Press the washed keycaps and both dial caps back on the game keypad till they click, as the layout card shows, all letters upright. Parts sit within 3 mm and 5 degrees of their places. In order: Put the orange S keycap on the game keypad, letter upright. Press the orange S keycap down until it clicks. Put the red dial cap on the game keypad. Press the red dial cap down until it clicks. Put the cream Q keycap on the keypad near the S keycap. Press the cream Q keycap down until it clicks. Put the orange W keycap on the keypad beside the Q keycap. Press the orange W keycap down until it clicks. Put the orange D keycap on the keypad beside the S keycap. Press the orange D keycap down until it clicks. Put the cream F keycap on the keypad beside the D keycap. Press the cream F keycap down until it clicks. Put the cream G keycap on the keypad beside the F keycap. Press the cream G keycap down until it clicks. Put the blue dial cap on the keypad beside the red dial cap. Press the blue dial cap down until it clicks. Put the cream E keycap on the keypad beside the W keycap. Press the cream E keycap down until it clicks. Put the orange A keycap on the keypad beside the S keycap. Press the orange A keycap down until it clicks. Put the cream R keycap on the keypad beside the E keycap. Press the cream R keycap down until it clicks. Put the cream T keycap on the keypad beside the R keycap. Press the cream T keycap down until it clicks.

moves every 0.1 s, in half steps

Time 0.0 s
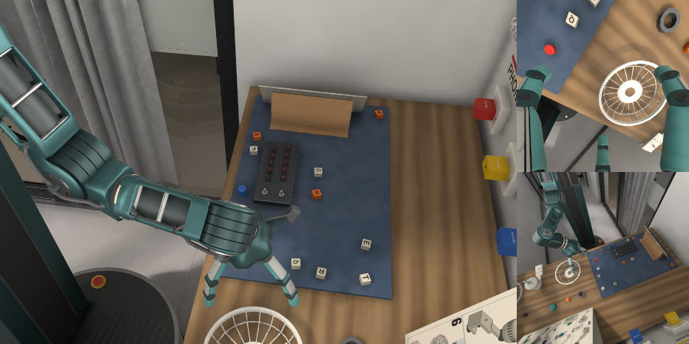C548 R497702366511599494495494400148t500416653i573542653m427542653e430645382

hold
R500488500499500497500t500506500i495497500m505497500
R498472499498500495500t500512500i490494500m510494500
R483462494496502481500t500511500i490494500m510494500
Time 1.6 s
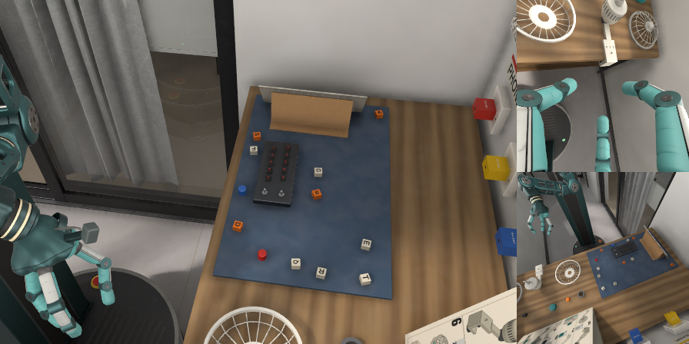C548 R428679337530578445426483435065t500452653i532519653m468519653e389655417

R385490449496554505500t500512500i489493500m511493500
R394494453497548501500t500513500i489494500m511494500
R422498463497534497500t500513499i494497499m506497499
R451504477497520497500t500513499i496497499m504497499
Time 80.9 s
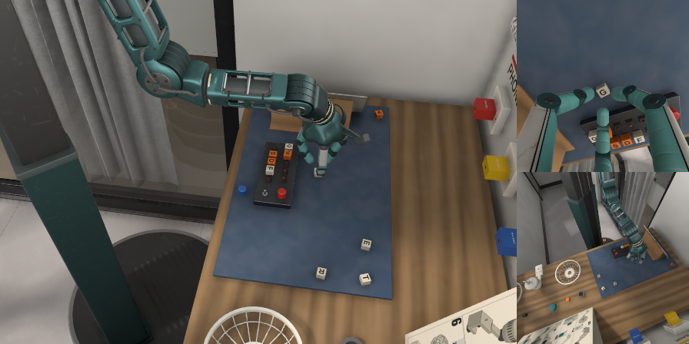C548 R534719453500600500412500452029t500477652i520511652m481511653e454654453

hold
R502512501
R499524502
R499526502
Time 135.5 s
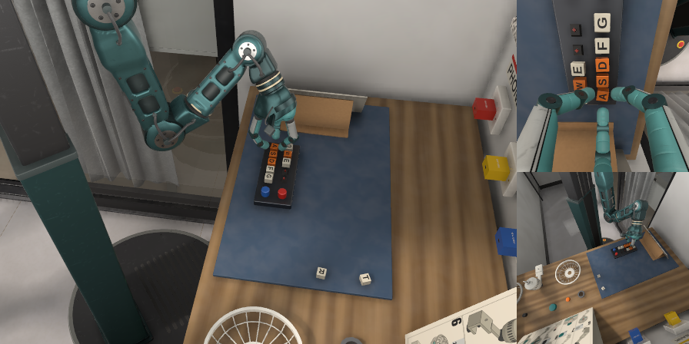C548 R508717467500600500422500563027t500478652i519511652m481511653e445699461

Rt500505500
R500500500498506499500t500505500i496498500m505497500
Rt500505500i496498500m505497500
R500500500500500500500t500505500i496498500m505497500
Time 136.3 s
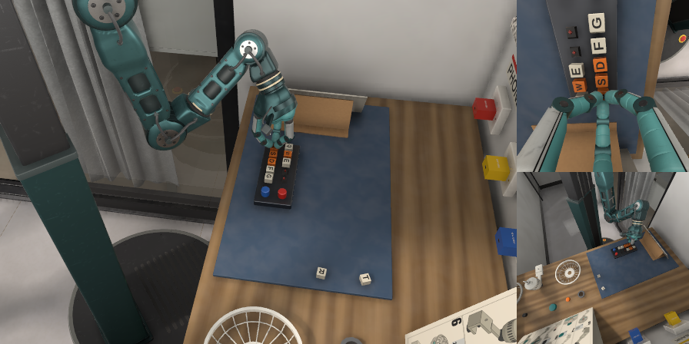C548 R508717467500600500427500568003t500491653i510506653m493504653e446699461

Rt500505500i496497500
Ri495497500
R500504500t500502499i498499499
R498506499500498500500t500506497i494497497m508496496
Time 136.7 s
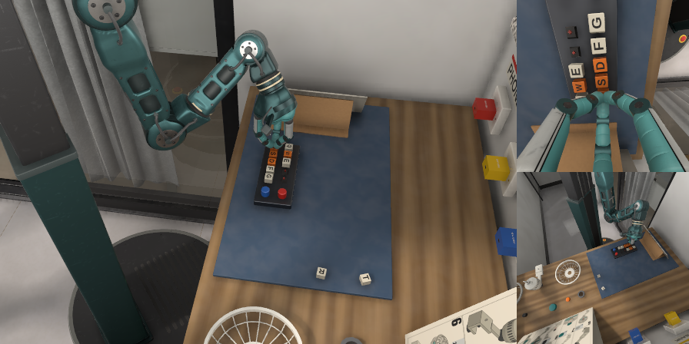C548 R508717467500600500426500568000t500492654i508505653m493504654e445699461

R498506499500488500500
R500504500500478500500t500517491i482489488m520488487
R500504500500476500500t500526483i470483475m532482473
R500504500500478500500t500531477i465480466m537479464
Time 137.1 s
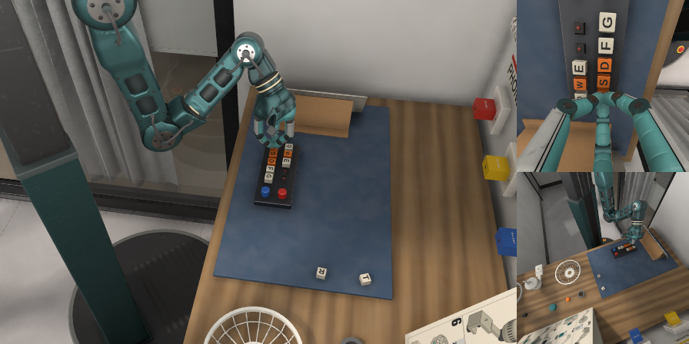C548 R508717467500600500418500557000t500494653i506503652m495503653e444699460

R500504500500486500500
hold
hold
R496510499
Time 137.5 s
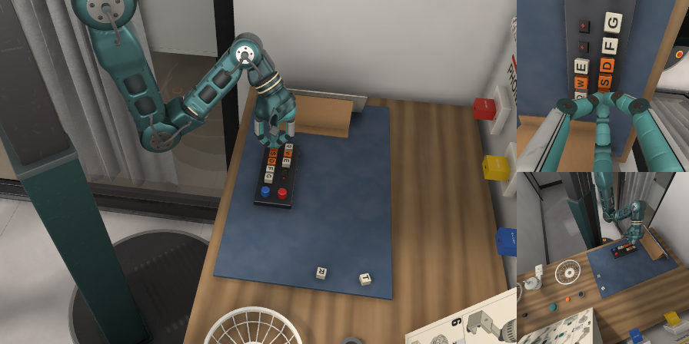C548 R508718467501600500415501553000t500494653i506503652m495503653e443700460

R494516498
R494522500
R494526500
hold
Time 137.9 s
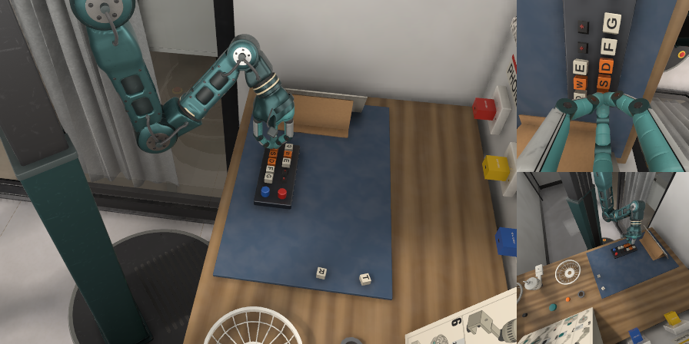C548 R508718467503600500415502553000t500495652i506503652m495503652e441700460

hold
R500508500
R506490496500502500500i467481468m535480466
R517476472504510467500t500520486i476486479m526485478
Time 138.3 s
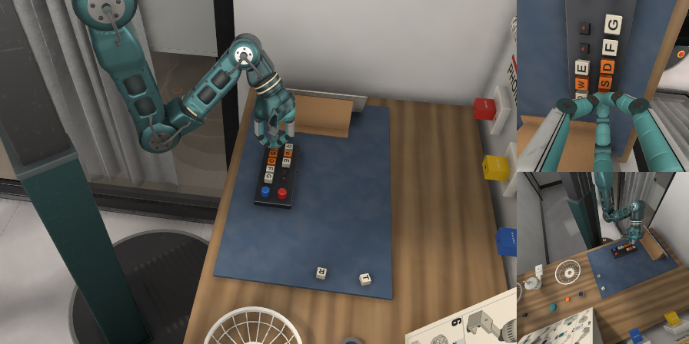C548 R508717467502600500415501553000t500494652i506503652m495503652e442700460

R528466444506520434500t500499496i496498494m504498493
R538472414503530420500t500485499i512507500m488507499
R547482394500536423500t500484500i514508501m486508500
R555494386496536443500t500487502
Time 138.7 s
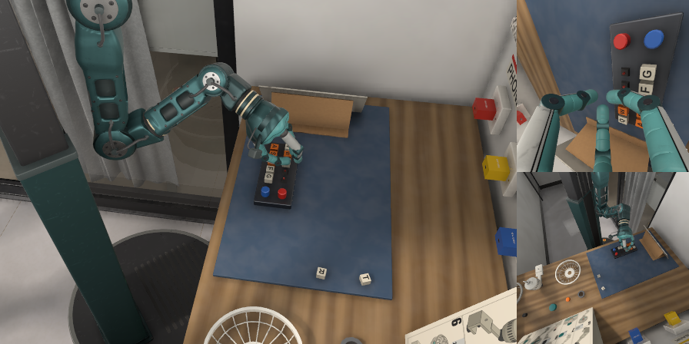C548 R519711447555584494443542571020t500480651i515509651m485509651e420700455

R558500383494534466500m493504502
R554500377495534485500
R545500372498534495500
R536498368498532499500
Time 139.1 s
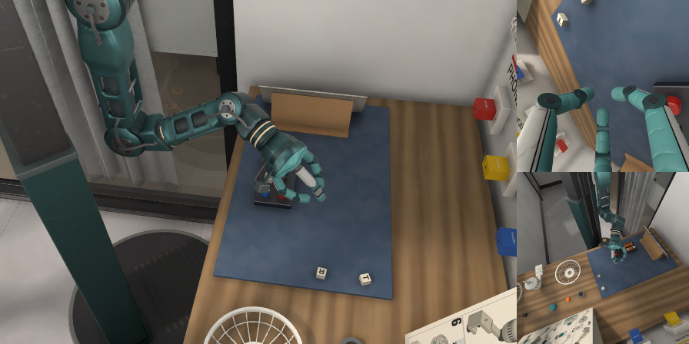C548 R529711420560577479466548581029t500477652i520511652m481511652e427700457

R528500367502532507500
R519504366513532528500
R512508369527530553500
R507514393538522568500
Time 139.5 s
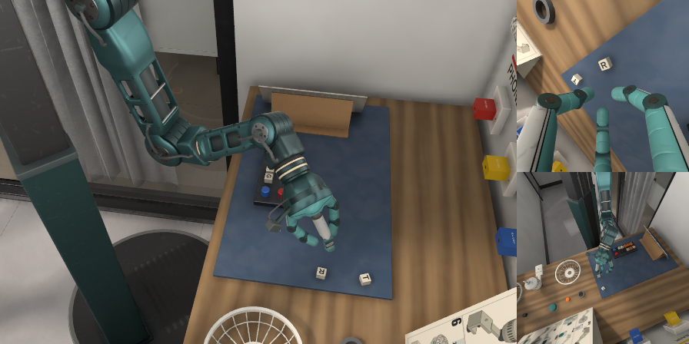C548 R532713392532593480474528592029t500477652i520511652m481511653e452698448

R502520422544514570500
R498522456533508549500
R496524483518504526500
R496518500506502511500
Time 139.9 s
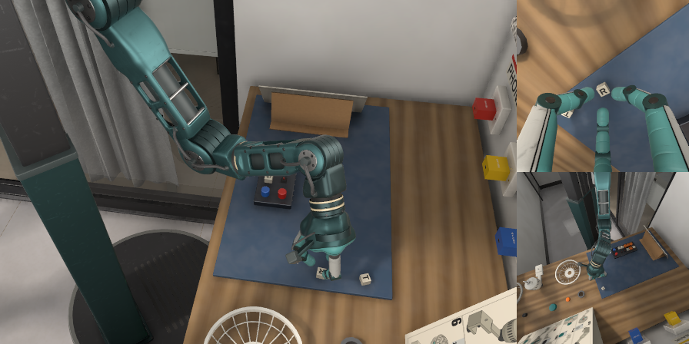C548 R530719385500600501474499597029t500477652i520511652m481511653e473686433

hold
hold
hold
hold
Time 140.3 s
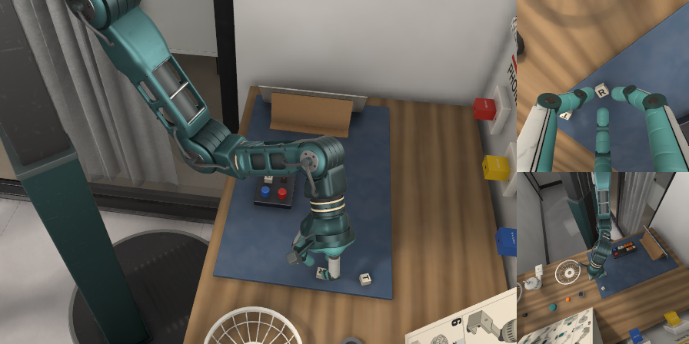C548 R530719385500600500475500597029t500477652i520511652m481511653e473686433

R500500500
R500506500
R503518499
R503526499
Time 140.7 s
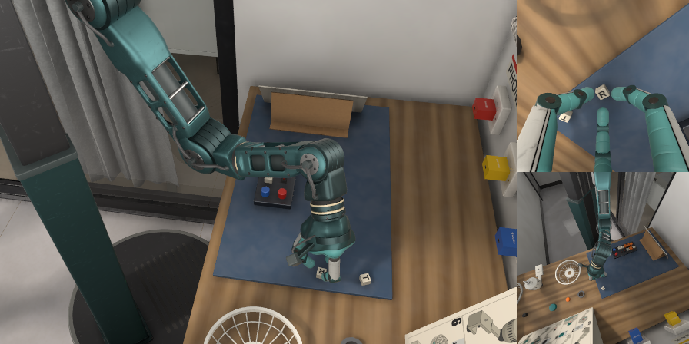C548 R531721385500600500475500597029t500477652i520511652m481511653e473686433

R503526499
R500520500
R499514502
R500508500t500505500i496498500m504497500
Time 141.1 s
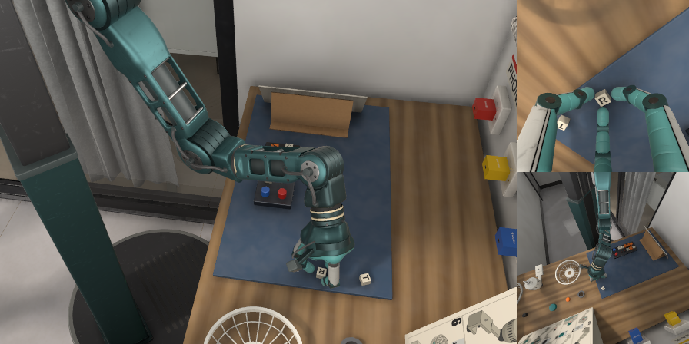C548 R531725385500600500475500597029t500478652i520511652m481511653e472687433

hold
Rt500505500i496498500m505497500
Rt500505500i496498500m505497500
Rt500500499i496498500m500500499
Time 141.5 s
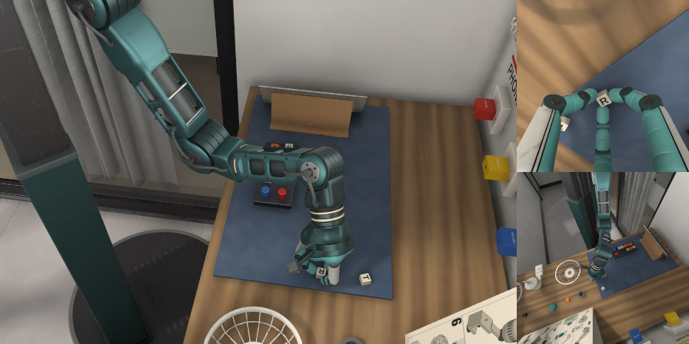C548 R531725385500600500475500597020t500482653i516509652m484509653e472687433

Rt500499499i496498500m500500499
Rt500504498i497498498m506497497
Rt500508498i495497497m509495497
Ri497498497
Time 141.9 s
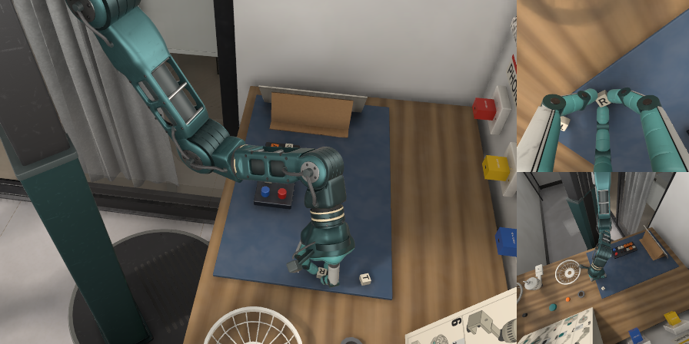C548 R531725385500600500475500597017t500483653i514508652m485509653e472687433

Rt500506498
Rm508495496
Rm508495496
hold
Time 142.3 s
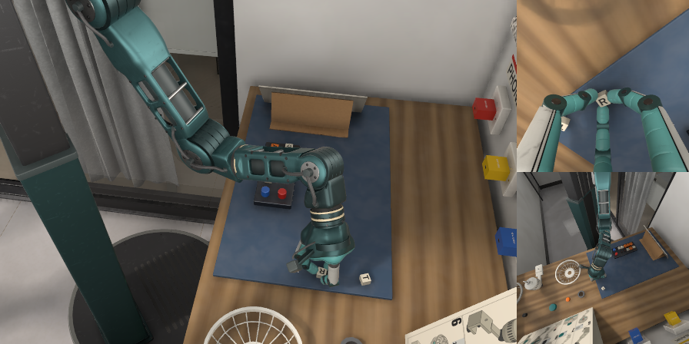C548 R531725385500600500475500597017t500483653i514508651m485509653e472687433

R500492500499500497500
R502476501496502494500
R512464502491516486500
R534462507486546469500i497498499m507494496
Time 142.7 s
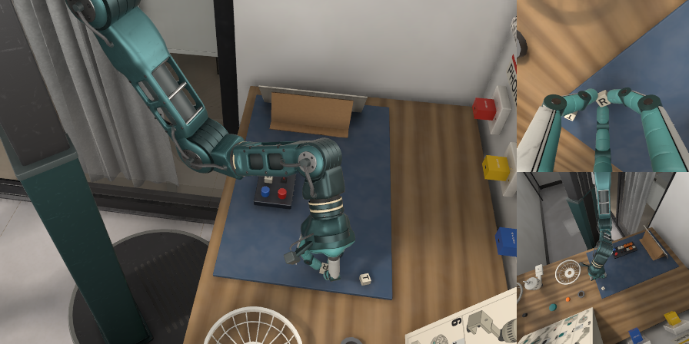C548 R533720385508600495484506599017t500483653i514508651m485509653e471687434

R556468511488570454500t500506497m507494496
R568476513492582448500t500507497i496498499m508494496
R572482513504586446500t500508497i495497498m509493496
R574488514515586444500m509493495
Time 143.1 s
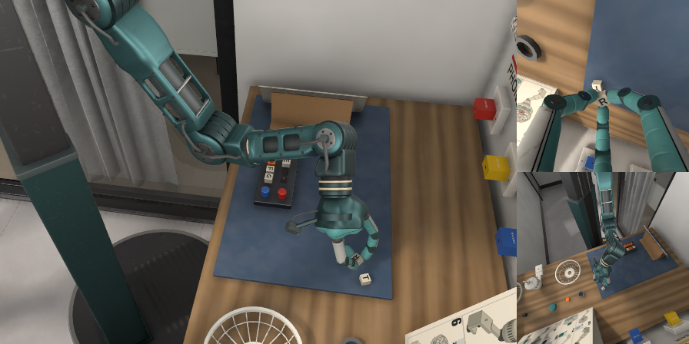C548 R548715387537590478546502589017t500483653i514508652m485509653e476686438

R571490515526586444500m509492495
R570492518536584445500m509492495
R565492521545582451500t500508496m509492495
R559494525553582456500m509492495
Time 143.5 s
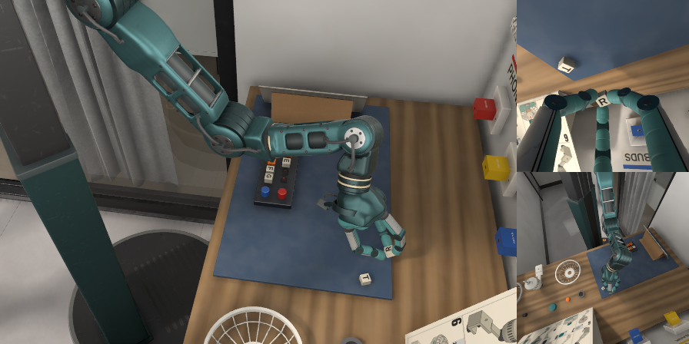C548 R564713391555579473581458541017t500483653i514508652m485509653e485679437

R551494528559580463500m509492495
R539496532563578469500m509492495
R525496540567578470500m509492495
R510496547567578472500m509492495
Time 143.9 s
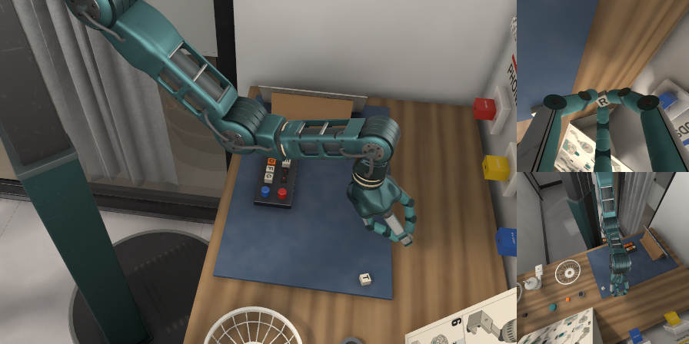C548 R571713399558578476571437468017t500483653i514508652m485509653e491672432

R493494551566578474500m509492495
R476496557568578475500m509492495
R458498563570580475500m509492495
R441498569570580480500m509492495
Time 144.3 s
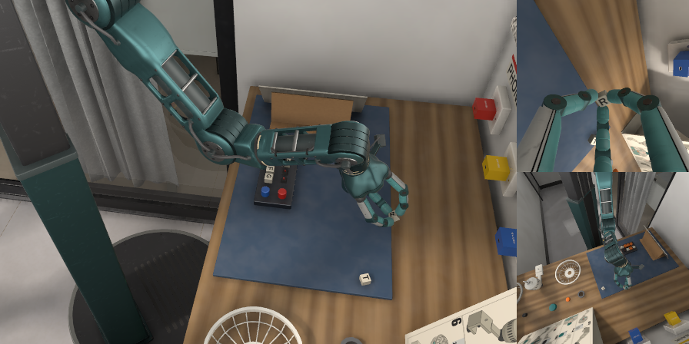C548 R565712412558579480523460412017t500483653i514508652m485509653e482681434

R425496572569580488500m509492495
R414496574566580500500i496497498m509492495
R407498574564580512500m509491495
R403500574558580522500m509491495
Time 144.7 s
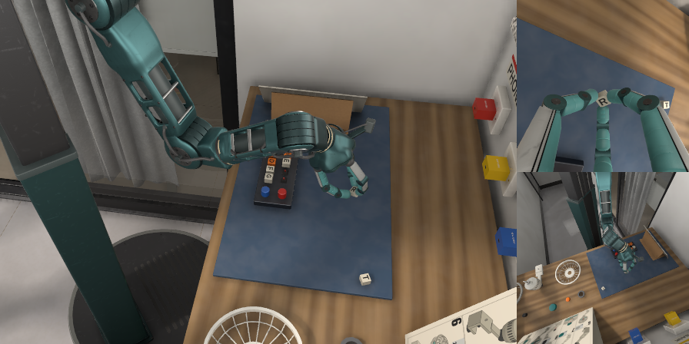C548 R546711428546588488466504406017t500483653i514508652m485509653e464693442

R399502573550580532500m509491495
R395506571542580540500m509491495
R397508567533578547500m509491495
R405512564522572554500m509491495
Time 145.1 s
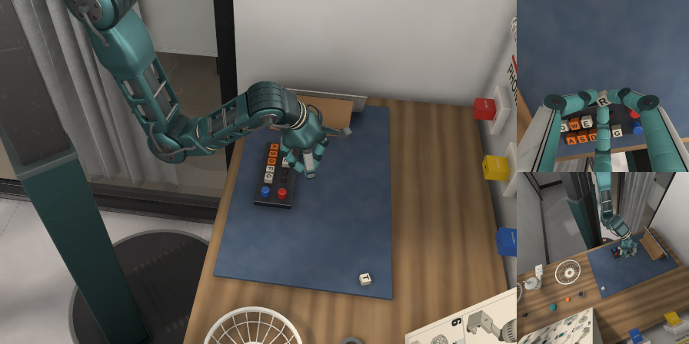C548 R524713444512599497418508443017t500483653i514508652m485509653e453698450

R425516550513558550500m509491495
R457520528507534537500i497498499m509491495
R483518511503514520500t499507497i498498499m508492495
R497510503501504509500t500506497i499499499m507493496
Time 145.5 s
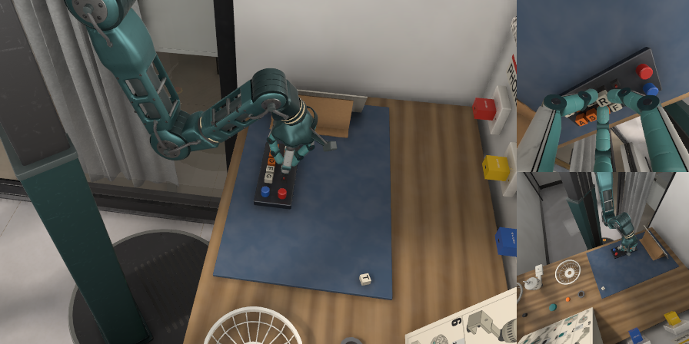C548 R515717450489599502408490463017t500483653i514508652m485509653e453698452

Ri499499499m507493496
R500500500m507493496
Rt500506498m507493496
R500504500m507493496
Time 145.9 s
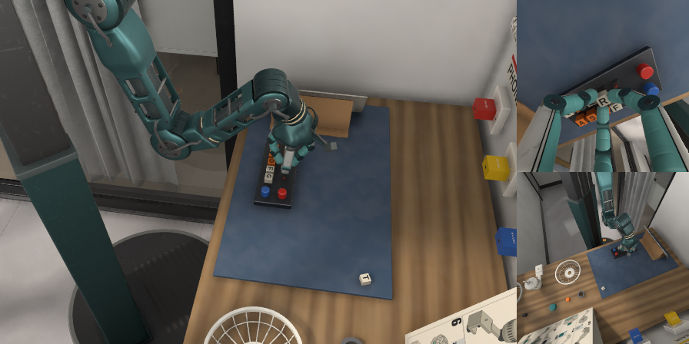C548 R515717450488599502408490463018t500483652i514508652m485509653e453697452

R500508500m507493496
R500512500m507493496
R501514498m507493496
R501512498m507493496
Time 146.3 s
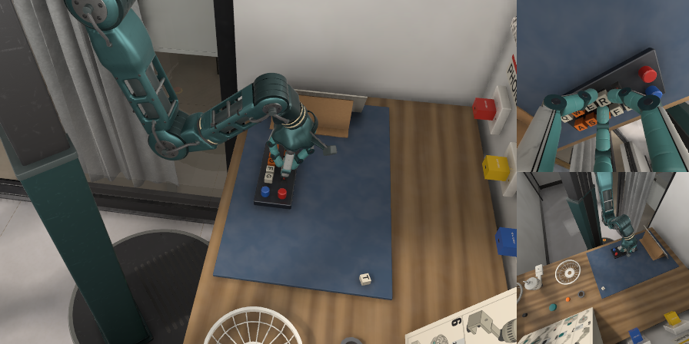C548 R515720450488599502408489463018t500483653i514508652m485509653e452698453

R500506500m507493496
R500502500t500507497i499498500m507493496
R500502500m507493496
Rm507493496
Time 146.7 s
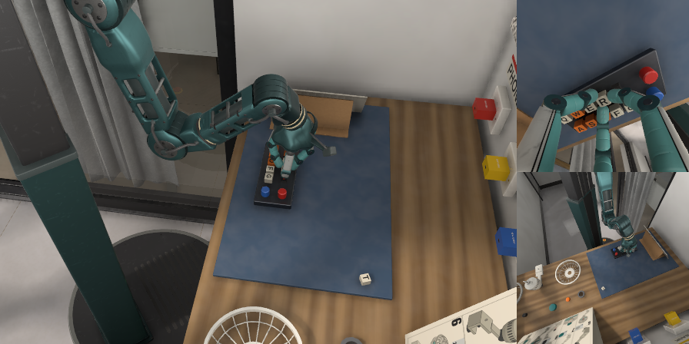C548 R515720450488599502408490463017t500483653i514508652m485509653e451698453

Ri498498499m507493496
Ri497498498m508492495
Rt500504498i498499499m504496497
Rt500501500i500500501m501500500
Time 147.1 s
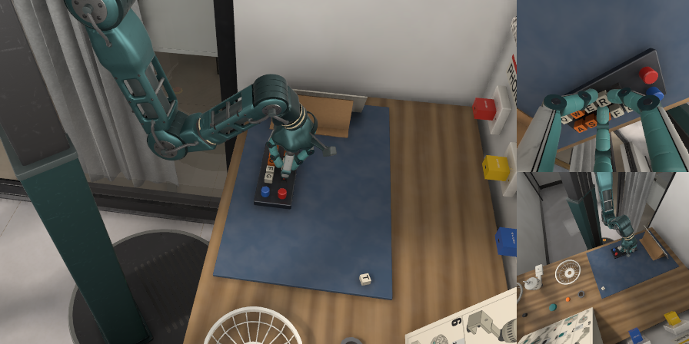C548 R515720450488599502408490463018t500483653i514508652m484509653e451698453

Rt500499500i501501500m499500500
Rt500498500i502501500m499501500
Rt500498500i503501500m499501500
Rt500497500i503502500m498501500
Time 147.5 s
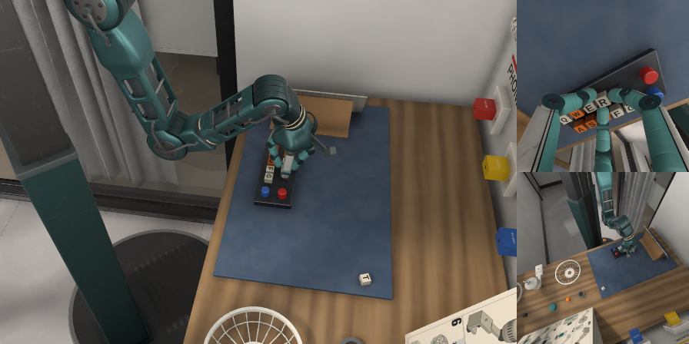C548 R515720450488599502408490463022t500481653i516509652m483510653e451698453

Rt500496500i504502501m496503500
Ri503502500m495503499
Ri504502501
hold
R500498500i504502501
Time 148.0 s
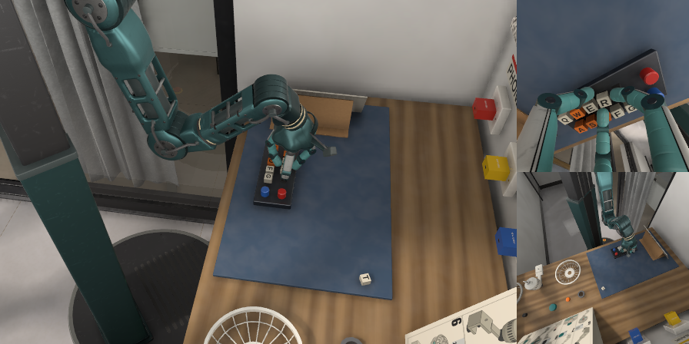C548 R515720450488599502408490463027t500477653i518510652m481511651e451698453

R500494500m497502501
R498488499500500494500
R494484500498500482500i501500500m498501501
R494484500496500477500i499499500m501499501
